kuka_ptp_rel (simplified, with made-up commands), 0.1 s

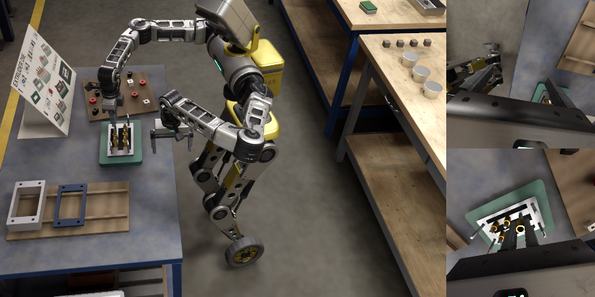R joints 92 16 -94 74 -87 87 -100, 511 -53 104, 0 0 -100, -38 -93 0, 16. L joints 113 63 -101 122 104 -92 136, 360 242 181, 0 0 -100, 98 -21 0, 110. Torso joints 412. Base. Camera 646 1340 1320, -28 -65 -71, -94 34 6

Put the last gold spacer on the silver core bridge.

R: PTP_REL {A1 -0.50, A2 -0.05, A3 -0.23, A4 -0.07, A5 -0.35, A6 -0.49, A7 -0.01}
R: GRIP(0.1)
